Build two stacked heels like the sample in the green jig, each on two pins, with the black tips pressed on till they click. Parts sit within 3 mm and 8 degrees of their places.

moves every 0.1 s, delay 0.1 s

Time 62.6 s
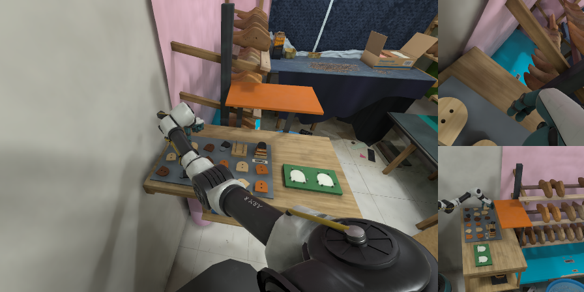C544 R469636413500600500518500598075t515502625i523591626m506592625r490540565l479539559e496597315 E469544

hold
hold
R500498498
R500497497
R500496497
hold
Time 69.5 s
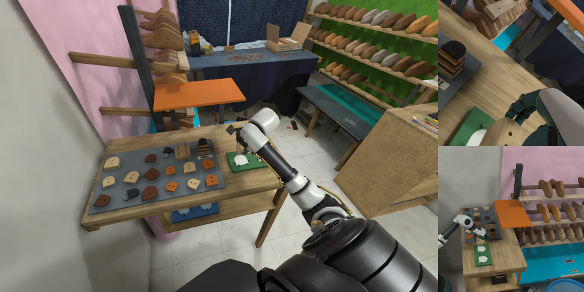C544 R526627384500600500478500598056t515511624i524582626m506583625r490543556l478542551e571613300 E469544

hold
R499510500
R498522502
R498530502
R498530503
R498526502
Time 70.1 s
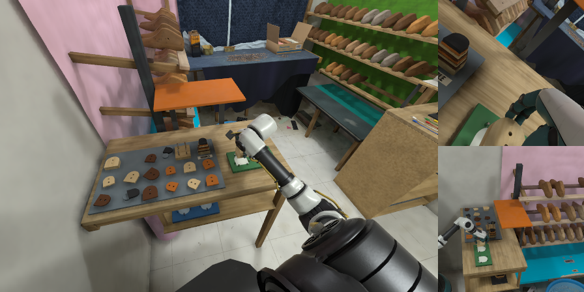C544 R526636386500600500478500598056t515511624i524582626m506583625r490543556l478542551e568618296 E469544

R499519500
R499514499
R499511499
R499505499
hold
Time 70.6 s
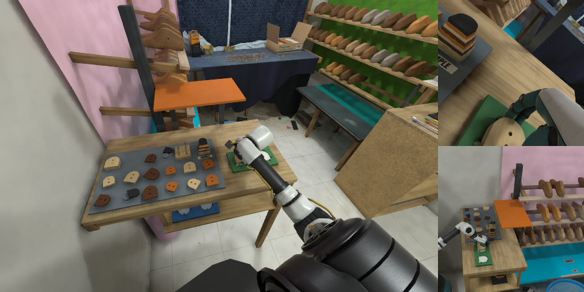C544 R525646386500600500478500598056t515511624i524582626m506583625r490543556l478542551e565620293 E469544

hold
Rt502512499i498494499m500494500
hold
hold
hold
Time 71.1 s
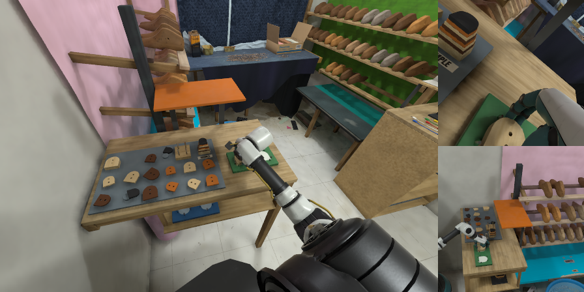C544 R526646386500600500478500598056t516511624i523582625m506583626r490543556l478542551e565620293 E469544

R499498500
hold
hold
R499499500
hold
hold
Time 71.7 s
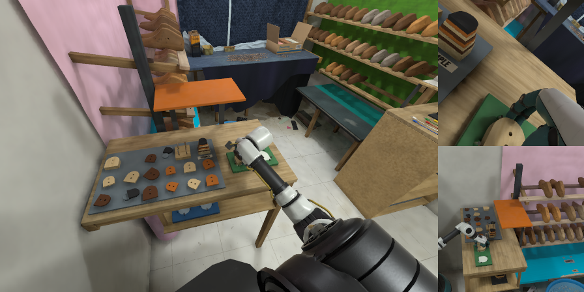C544 R526646386500600500478500598056t516511624i523582625m506582626r490543556l478542551e565620294 E469544

Rt500506500i500497500m500497500
Rt499500500i500501500m500500501
Rt500498500i500502500m500502500
Rt500496500i500504500m500504500
Rt500493500i500507500m500508499r500499502l500499501
Rm500506499r500497503l501497503
Rt499497500r500498506l500499504
Ri501501500r500499504l500499503
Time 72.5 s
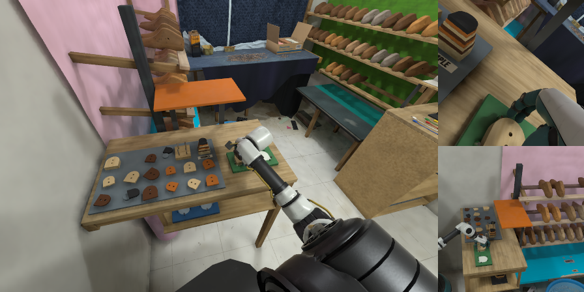C544 R526646386500600500478500598072t516503625i523590625m506590625r490541558l478540553e565620294 E469544

Rl501499505
Rr500500502
Rl501500504
Rr500500502l500500502
Rr500500502
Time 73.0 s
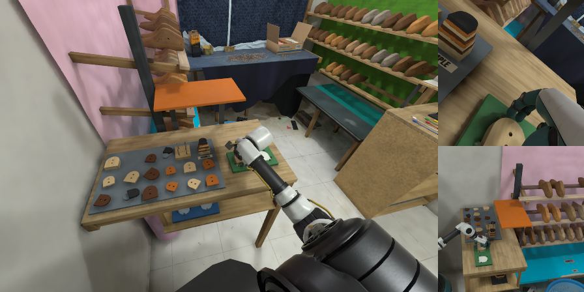C544 R526646386500600500478500598073t515503625i524591625m506591625r490540564l479539559e565620294 E469544

R499497499t500499500i500501500m500501500r500500502
R499488499r500500502
R499477499
R499467499
R499463499
R499466499
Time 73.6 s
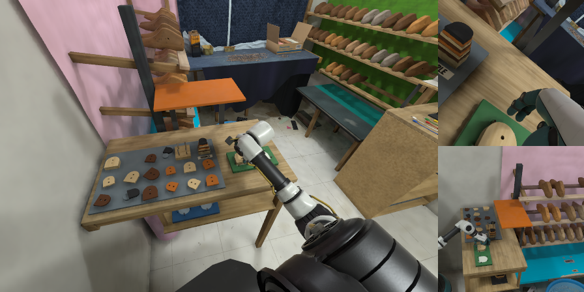C544 R526637386500600500478500598074t515502625i524591625m506591625r490540566l479539560e568617298 E469544

R499476499
R499487499
R499494499
R499498499
hold
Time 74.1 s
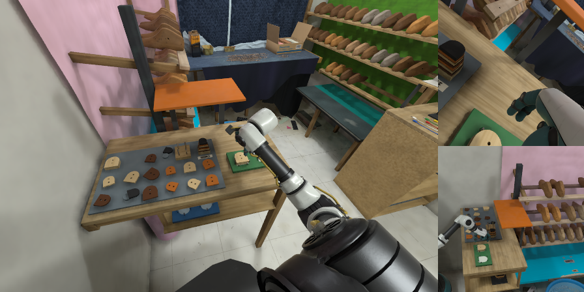C544 R526628386500600500478500598074t515502625i524591625m506591625r490540566l479539560e569614300 E469544

hold
B500500503
B500500512
B500500526
B500500540
